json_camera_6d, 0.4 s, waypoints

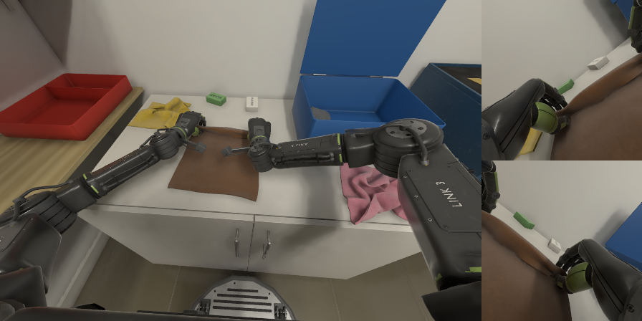R 47 -104 700, 1 4 100, 1 -100 4, 12, tips 16 35 124, 21 62 126, 4 62 126, -13 62 122, -27 64 109. L -155 -130 722, 16 6 99, -21 98 -2, 14, tips 15 -33 124, 21 -61 126, 4 -61 126, -12 -61 122, -28 -63 109. Base. Head 3 49. Camera 484, 0 -66 -75
{"right": {"position": [0.047, -0.104, 0.700], "rotation": [-1.000, -0.007, 0.012, 0.008, -0.999, 0.043], "gripper": 0.012, "thumb": [0.016, 0.035, 0.124], "index": [0.021, 0.062, 0.126], "middle": [0.004, 0.062, 0.126], "ring": [-0.013, 0.062, 0.122], "little": [-0.027, 0.064, 0.109]}, "left": {"position": [-0.155, -0.130, 0.722], "rotation": [0.964, 0.205, -0.168, -0.212, 0.977, -0.021], "gripper": 0.014, "thumb": [0.015, -0.033, 0.124], "index": [0.021, -0.061, 0.126], "middle": [0.004, -0.061, 0.126], "ring": [-0.012, -0.061, 0.122], "little": [-0.028, -0.063, 0.109]}, "base": [0.000, 0.000, 0.000], "head": [0.049, 0.850]}

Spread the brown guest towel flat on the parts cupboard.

{"right": {"position": [0.047, -0.104, 0.698], "rotation": [-1.000, -0.009, 0.012, 0.010, -0.998, 0.062], "gripper": 0.028, "thumb": [0.014, 0.021, 0.125], "index": [0.021, 0.066, 0.125], "middle": [0.004, 0.066, 0.125], "ring": [-0.013, 0.066, 0.122], "little": [-0.027, 0.068, 0.109]}, "left": {"position": [-0.155, -0.131, 0.721], "rotation": [0.964, 0.205, -0.169, -0.212, 0.977, -0.021], "gripper": 0.027, "thumb": [0.014, -0.023, 0.124], "index": [0.021, -0.065, 0.125], "middle": [0.004, -0.066, 0.125], "ring": [-0.012, -0.067, 0.122], "little": [-0.028, -0.069, 0.109]}, "base": [0.000, 0.000, 0.000], "head": [0.048, 0.850]}
